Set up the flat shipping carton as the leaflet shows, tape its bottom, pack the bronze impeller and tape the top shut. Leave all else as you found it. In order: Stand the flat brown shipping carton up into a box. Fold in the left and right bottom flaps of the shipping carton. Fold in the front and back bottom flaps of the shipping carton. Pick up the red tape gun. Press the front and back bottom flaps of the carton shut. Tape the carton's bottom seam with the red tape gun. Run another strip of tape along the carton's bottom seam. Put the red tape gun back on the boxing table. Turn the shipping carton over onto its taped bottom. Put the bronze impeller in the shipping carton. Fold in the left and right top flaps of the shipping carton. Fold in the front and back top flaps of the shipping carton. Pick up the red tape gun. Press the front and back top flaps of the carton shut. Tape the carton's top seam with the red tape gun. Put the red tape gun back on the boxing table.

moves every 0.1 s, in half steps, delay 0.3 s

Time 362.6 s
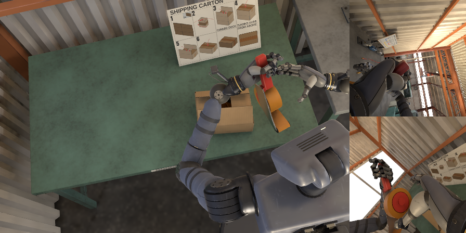C567 R570815405413500451452486586096t515478618i521616619m504616619r487617616l472614595e682798362 L555775403578445469456486411000t523433605i523432624m505472583r492475579l475449610e475840334

Lt499483484i499507501m501499495r500500494l501501499
Li499508500r500500495l502502499
Lm501500495r500501498
Lt500485486i499512498l504502499
Lr500501500l503501499
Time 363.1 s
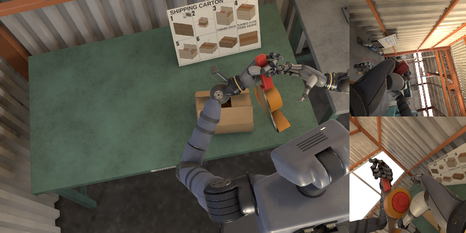C567 R570815405413500451452486586096t515478618i521616619m504616619r487617616l472614595e683797362 L555775403578445469456486411000t522433605i522429626m505471583r492473576l472446610e475840334

Lt500485487r500501500
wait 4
L500496497
hold
hold
hold
Lt499484486i500487501m501500494r500499495l504506497
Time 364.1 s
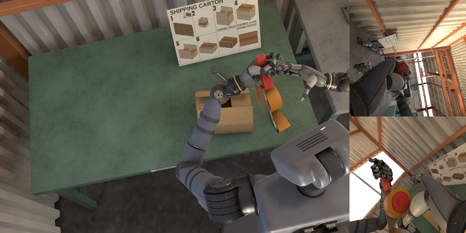C567 R570815405413500451452486586096t515478618i521616619m504616619r487617616l472614595e683798362 L555775403578445469456486411000t523432603i522429626m505471583r491474576l474447609e475840334

Lt500482482
Li499485500
Lt499486487i500486499r500501498
Lt499488490m501502494
Lt498489491i502497501
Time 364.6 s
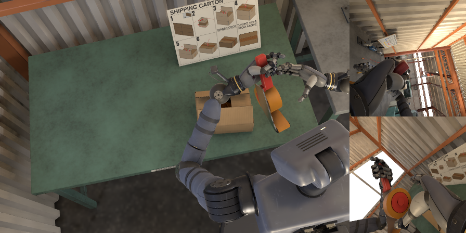C567 R570815405413500451452486586096t515478618i521616619m504616619r487617616l472614595e683798362 L555774403578445469456486411000t523429599i522416627m505469582r491472573l474451607e475840334

Li503506502m500503494l501502499
Lt498489489i504507502l501503499
hold
Lt500488488i499502501l501503499
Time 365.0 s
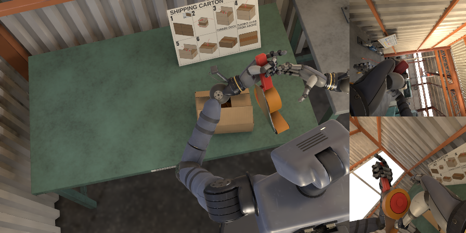C567 R570815405413500451452486586096t515478618i521616619m504616619r487617616l472614595e683797362 L555774403578445469456486411000t522426597i522401626m506468581r491472572l477452607e475840334

Lt500488487i496504501l501503498
Lt500487487i495506502r500500497l501503498
Lt502492495i496506501m500498496r500498496l499499499
Lt507488488i499506501m500500493l502507495
